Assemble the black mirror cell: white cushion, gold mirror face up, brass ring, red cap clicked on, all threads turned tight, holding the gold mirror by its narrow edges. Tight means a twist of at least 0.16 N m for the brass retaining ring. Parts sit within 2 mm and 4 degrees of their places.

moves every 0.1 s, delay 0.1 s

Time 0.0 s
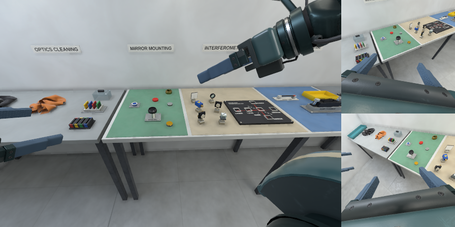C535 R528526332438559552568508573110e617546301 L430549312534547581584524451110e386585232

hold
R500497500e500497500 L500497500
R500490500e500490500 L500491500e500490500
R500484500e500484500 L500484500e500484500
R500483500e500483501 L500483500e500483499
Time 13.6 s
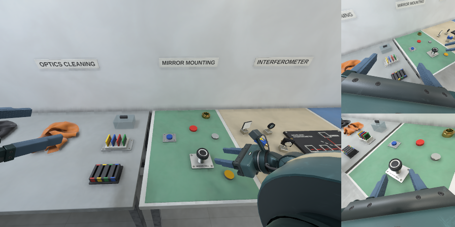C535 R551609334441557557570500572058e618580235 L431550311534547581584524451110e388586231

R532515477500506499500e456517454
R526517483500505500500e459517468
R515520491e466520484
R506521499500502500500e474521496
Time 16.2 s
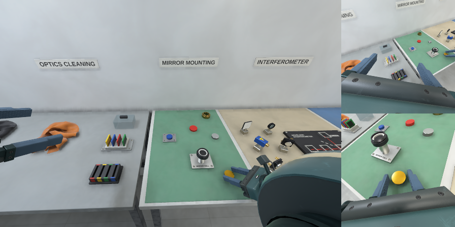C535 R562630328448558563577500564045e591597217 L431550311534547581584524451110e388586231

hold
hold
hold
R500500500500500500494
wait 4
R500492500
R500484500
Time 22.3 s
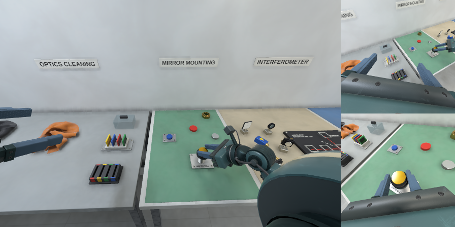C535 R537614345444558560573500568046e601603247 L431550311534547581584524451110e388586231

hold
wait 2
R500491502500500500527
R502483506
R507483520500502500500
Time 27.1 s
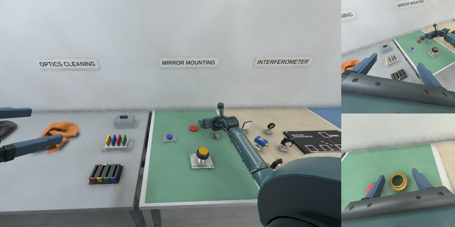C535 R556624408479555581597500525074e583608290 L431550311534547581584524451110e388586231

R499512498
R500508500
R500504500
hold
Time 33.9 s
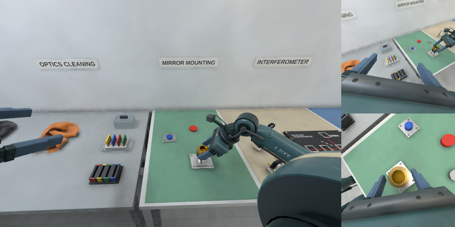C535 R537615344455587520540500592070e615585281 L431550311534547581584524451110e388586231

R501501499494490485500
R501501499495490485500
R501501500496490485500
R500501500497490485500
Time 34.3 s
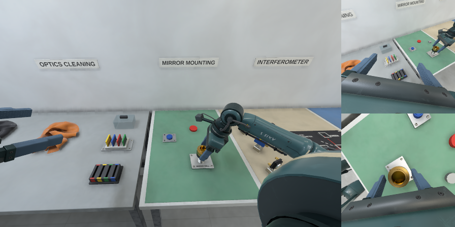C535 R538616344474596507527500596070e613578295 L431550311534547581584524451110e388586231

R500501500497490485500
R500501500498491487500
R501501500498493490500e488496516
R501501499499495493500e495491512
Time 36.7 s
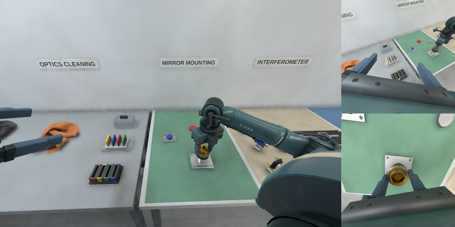C536 R535616341500600500597500525054e599576305 L426550308534547581584524451110e383586228

R500500500500555500500
R500500500500555500500e500500500
R500500500499555500500e502495501
R501500500499555500500
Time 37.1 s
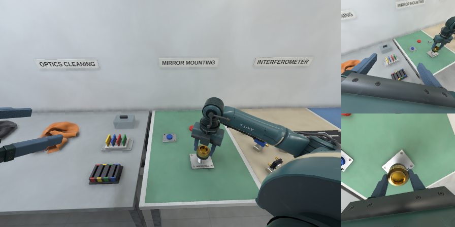C535 R539616344500600500585500447054e604576308 L431550311534547581584524451110e388586231

R501500500499555499500
R501500500499555499500
R501500500499556499500
R501500500499552499500
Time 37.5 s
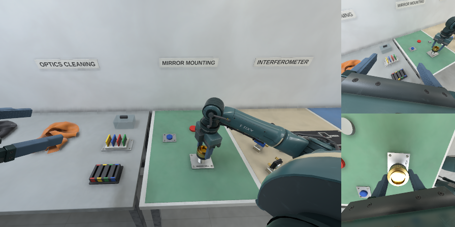C536 R535616341499600500520500402054e599577305 L426550308534547581584524451110e383587228

R501500500499533499500
hold
hold
hold
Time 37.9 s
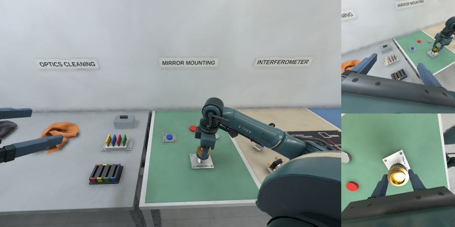C536 R535616341500600500481500402054e598580304 L427550308534547581584524451110e383587228

R501500500500500500510
hold
R500500500
hold
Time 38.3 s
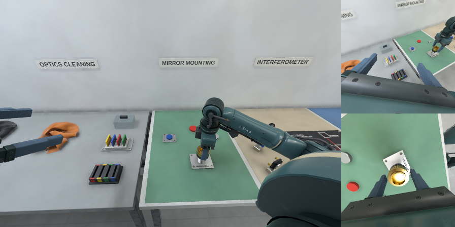C535 R539616344500600501480501402064e602580307 L431550311534547581584524451110e388586231

R499500500499487500500
R500500500500465500500
R500500500500450501500
R500500500500445501500
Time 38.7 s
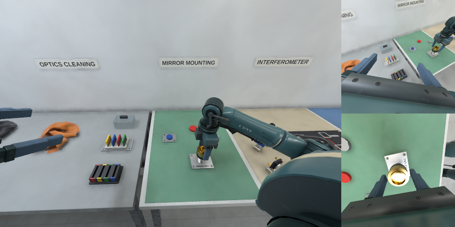C535 R539616344500600500513500401064e603578308 L431550311534547581584524451110e388586231

R500500500500444500500
R500500500501444500500
R500500500501444501500
R500500500500444501500
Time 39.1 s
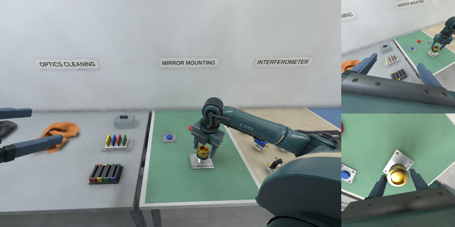C536 R535616341500600500581500442064e600575306 L426550308534547581584524451110e383587228

R500500500500444500500
R499500500501444500500
R499500500501444501500
R500500500500444500500
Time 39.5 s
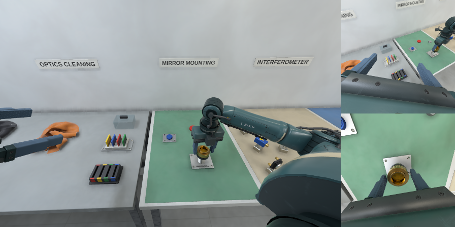C536 R535616341500600500598500521064e601572307 L426550308534547581584524451110e383587228

R501500500500444500500
R500500500500444500500
R500500500500444501500
R500500500500444501500
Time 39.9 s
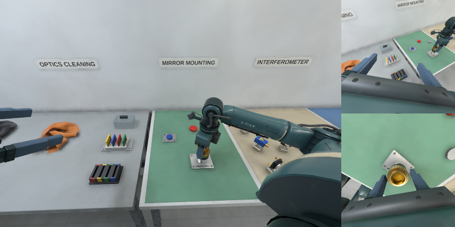C535 R539616344500600500559500580064e605569310 L431550311534547581584524451110e388586231

R500500500500444500500
R500499500501444500500
R500500500500444501500
R500500500500444501500
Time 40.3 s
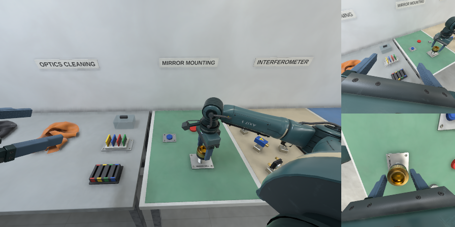C536 R535616341500600500471500596064e602568308 L426550308534547581584524451110e383587228

R500500500500444500500
R500500499500444500500
R500500500500444500500
R500500500500444501500
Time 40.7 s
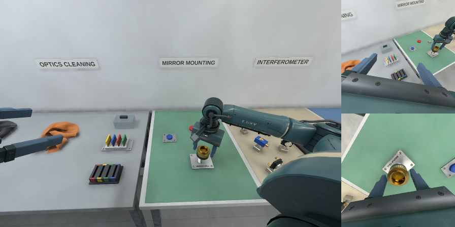C536 R535616341500600500415500553064e602566308 L426550308534547581584524451110e383587228

R500500500500444501500
R500500500501444500500
R500500500501444500500
R500500500500444500500
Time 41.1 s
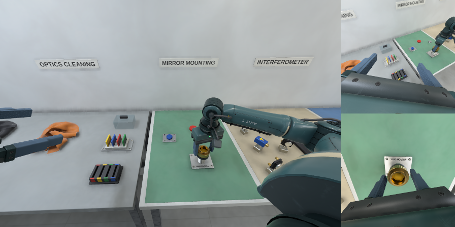C535 R539616344500600500407500464064e606565311 L431550311534547581584524451110e388586231

R500500500500456500500
R500500500500478500500
hold
hold
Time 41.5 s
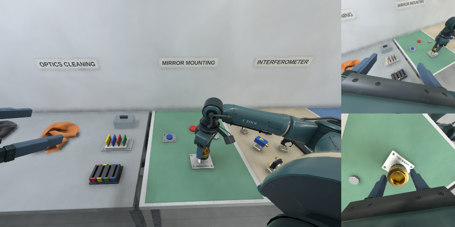C535 R539616344500600500436500423064e607564312 L431550311534547581584524451110e388586231

R500500500500501500486
hold
hold
hold
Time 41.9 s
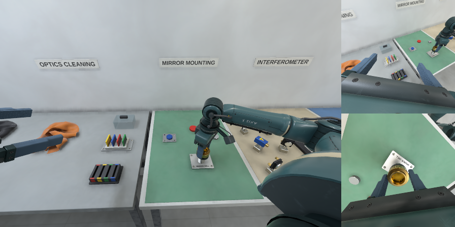C535 R539616344500600500436500423054e607564312 L431550311534547581584524451110e388586231

R500500500500504500500
R500500500500523500500
R500500500500543500495
R500500500500553500500
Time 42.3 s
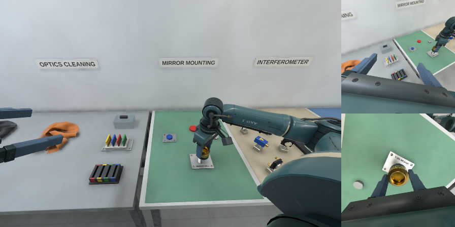C535 R539616344500600500420500440054e607564312 L431550311534547581584524451110e388586231

R500500500500555500500
R500500500500556500500
R500500500499556500500
R500500500499555500500
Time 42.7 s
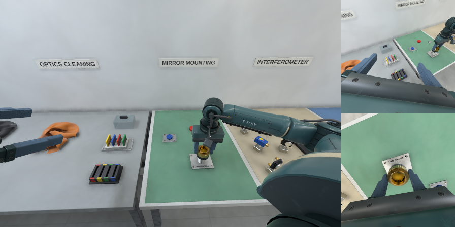C535 R539616344500600500401500516054e606565311 L431550311534547581584524451110e388586231

R500500500500556499500
R500500500500556499500
R501500500499556500500
R501500500499556500500
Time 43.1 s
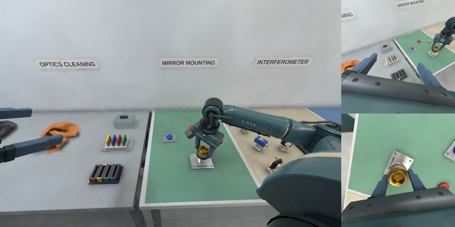C535 R539616344500600500444500583054e606567311 L431550311534547581584524451110e388586231

R501500500499555499500
R501500500499555499500
R501500500499556499500
R501500500499556499500
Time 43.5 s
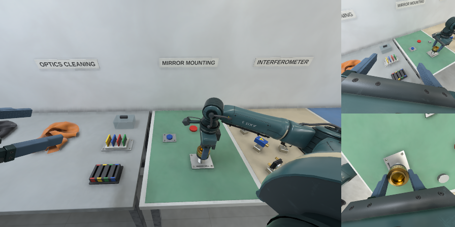C536 R535616341500600500522500597054e602568307 L426550308534547581584524451110e383587228

R501500500499556500500
R501500500499556500500
R501500500499556500500
R501500500499555500500
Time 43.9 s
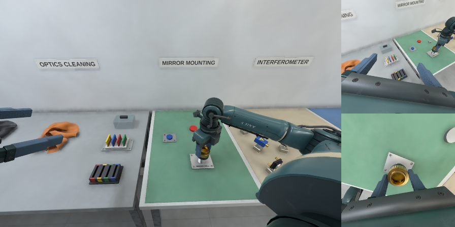C536 R535616341500600500587500550054e601570307 L427550308534547581584524451110e383587228

R500500500500555500500
R500500500500556499500
R500500500499556499500
R500500500499555500500
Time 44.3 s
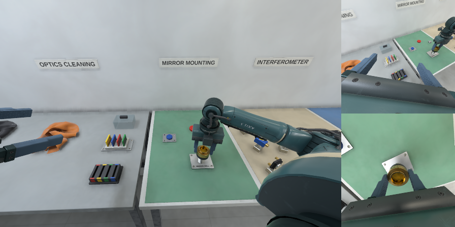C535 R539616344500600500596500471054e605572309 L431550311534547581584524451110e388586231

R500500500500555500500
R500500500500556499500
R500500500499556499500
R500500500499556500500
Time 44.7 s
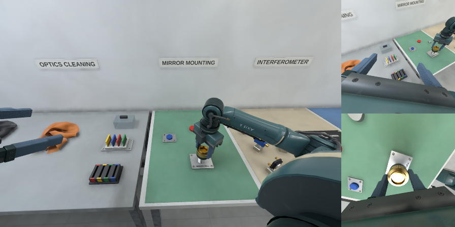C535 R539616344500600500544500410054e604575309 L431550311534547581584524451110e388586231

R500500500499552500500e495511497
R500500500499533500500
hold
R500500500500502500500
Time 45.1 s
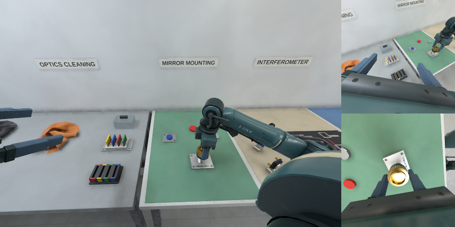C535 R539616344500600500486500401054e602579307 L431550311534547581584524451110e388586231

hold
hold
R500500500500500500510
hold
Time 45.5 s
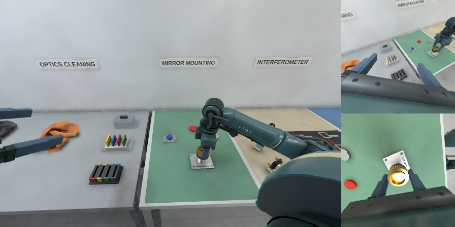C535 R539616344500600500486500401054e602579307 L431550311534547581584524451110e388586231

hold
hold
R500500500500496500500
R500500500500477500500
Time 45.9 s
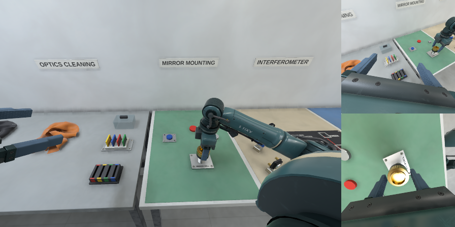C535 R539616344500600500486500401064e602579307 L431550311534547581584524451110e388586231

R500500500500457500500
R500500500500446500500
R500500500500445500500
R500500500500445500500
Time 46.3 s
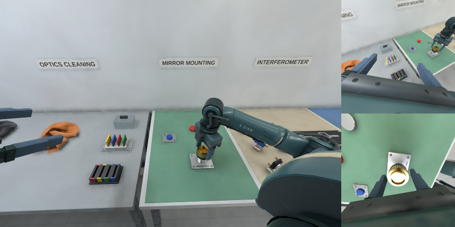C535 R539616344500600500547500412064e603576308 L431550311534547581584524451110e388586231

R500500500500444501500
R500500500501444501500
R500500500501444500500
R500500500500444500500
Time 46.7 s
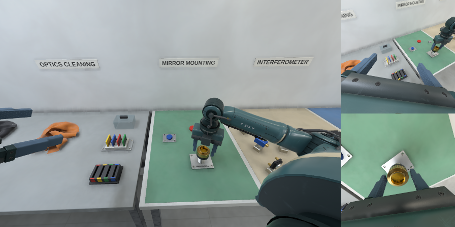C535 R539616344500600500596500474064e605573309 L431550311534547581584524451110e388586231

R500500500500445500500
R500500500500445501500
R500500500500444501500
R500500500500444500500
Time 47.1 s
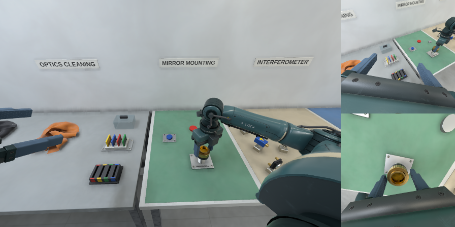C535 R539616344500600500585500552064e605570310 L431550311534547581584524451110e388586231

R500500500501445500500
R500500500501445501500
R500500500500445501500
R500499500500444500500
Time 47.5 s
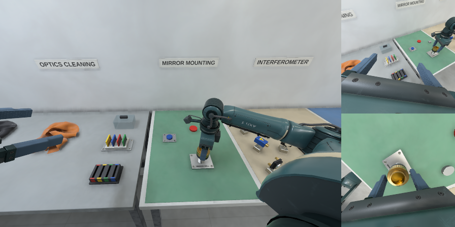C536 R535616341500600500520500598064e602569307 L427550308534547581584524451110e383587228

R500500500500444500500
R500500500500444500500
R500500500500445500500
R500500500500445501500
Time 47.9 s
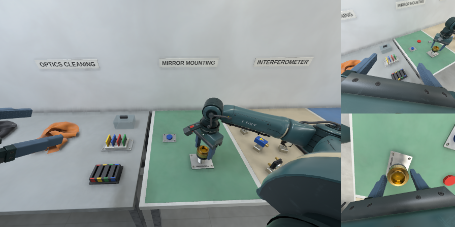C535 R539616344500600500442500581064e606567311 L431550311534547581584524451110e388586231

R500500500500444501500
R500500500501444500500
R500500500501444500500
R500500500500445500500
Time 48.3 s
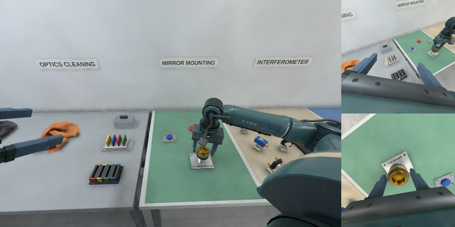C535 R539616344500600500401500513064e606565311 L431550311534547581584524451110e388586231

R500500500500445500500
R500500500500444500500
R500500500500448500500
R500500500500467500500
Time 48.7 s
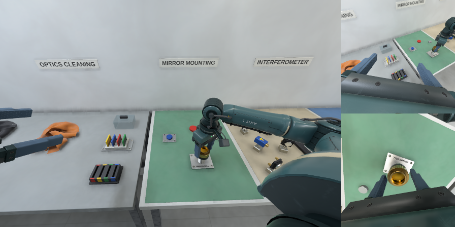C535 R539616344500600500422500437064e607564312 L431550311534547581584524451110e388586231

hold
R500500500500498500500
hold
hold
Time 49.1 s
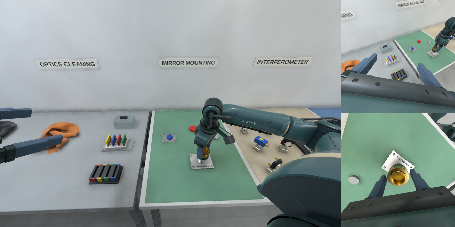C535 R539616344500600500436500423064e607564312 L431550311534547581584524451110e388586231

R500500500500500500486
hold
hold
hold
R500500500500504500500
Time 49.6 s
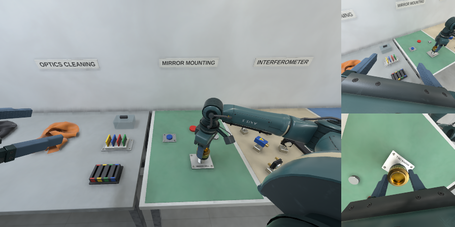C535 R539616344500600500436500423054e607564312 L431550311534547581584524451110e388586231

R500500500500523500495
R500500500500544500500
R500500500500554500500
R500500500500555500500
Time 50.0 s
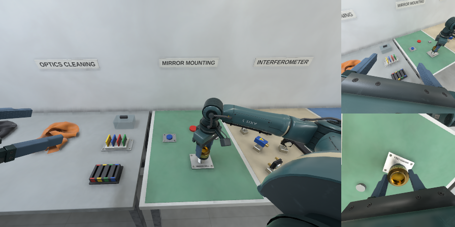C536 R535616341500600500415500448054e602564309 L426550308534547581584524451110e383587228

R500500500500555500500
R500500500499555500500
R500500500499556500500
R500500501500556499500
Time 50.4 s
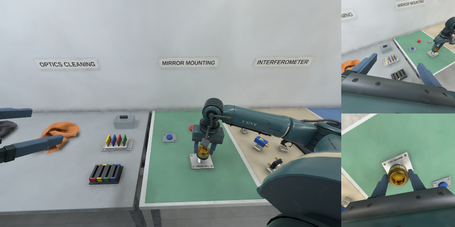C535 R539616344500600500403500526054e606565311 L431550311534547581584524451110e388586231

R501500500500556499500
R501500500499555499500
R501500500499555500500
R501500500500556499500
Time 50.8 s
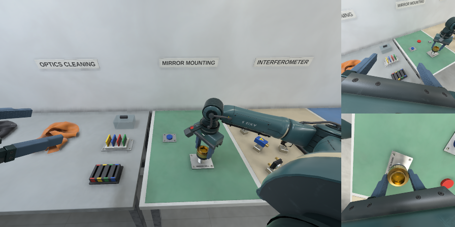C536 R535616341500600500453500588054e602567308 L426550308534547581584524451110e383587228

R501500500499556499500
R501500500499555499500
R501500500499555500500
R501500500499556500500
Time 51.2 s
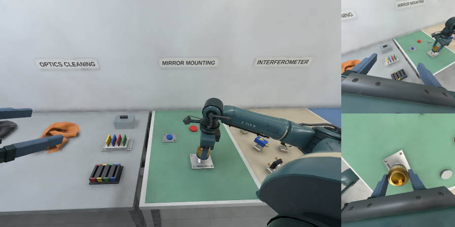C536 R535616341500600500532500595054e601569307 L427550308534547581584524451110e383587228

R501500500499556500500
R501500500499556500500
R501500500499556500500
R500500500499556500500
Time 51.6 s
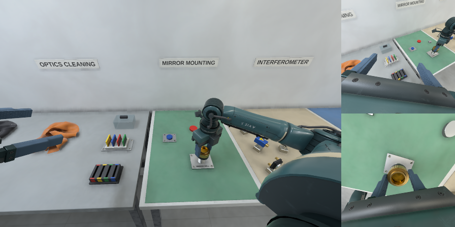C536 R535616341500600500591500541054e601571307 L426550308534547581584524451110e383587228

R500500500499555500500
R500500500500555500500
R500500500500556499500
R500500500499556499500
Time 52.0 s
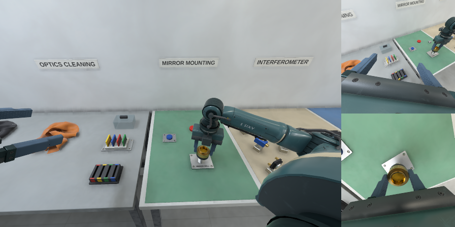C535 R539616344500600500593500462054e605573309 L431550311534547581584524451110e388586231

R500500500499556500500
R500500500499556500500
R500500500499556499500
R500500500499552499500
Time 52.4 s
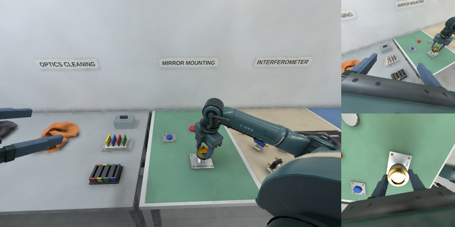C535 R539616344500600500535500406054e604576308 L431550311534547581584524451110e388586231

R500500500499533500500
hold
hold
R500500500500500500500
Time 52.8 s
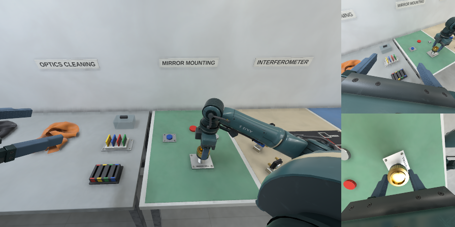C536 R535617341500600500486500401054e599578305 L427550308534547581584524451110e383587228

hold
hold
R500500500500500500510
R500500500500500500509
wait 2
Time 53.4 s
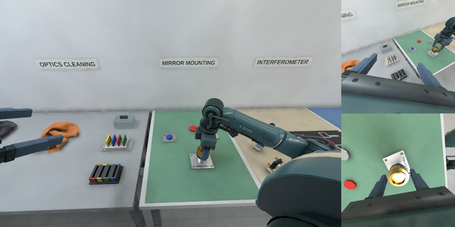C535 R539616344500600500486500401063e603578308 L431550311534547581584524451110e388586231

R500500500500496500500
R500500500500477500500
R500500500500457500500
R500500500500447500500
